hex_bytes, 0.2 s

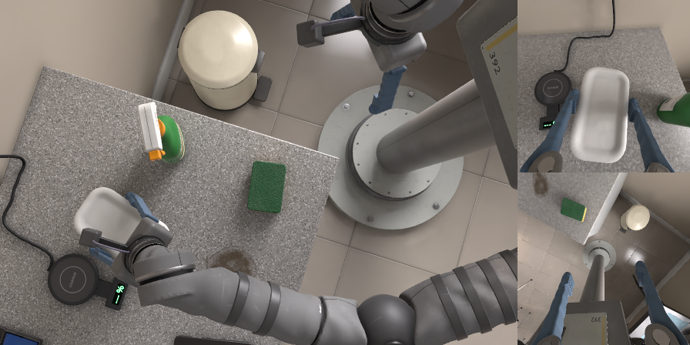R 145 697 219, 0 100 0, -38 0 93, 124. L -255 920 -18, -51 82 27, 54 6 84, 98. Camera 1903, 0 100 9, 100 0 0

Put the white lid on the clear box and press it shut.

8008008008008008000007EE7FF80D7AE8097CA423
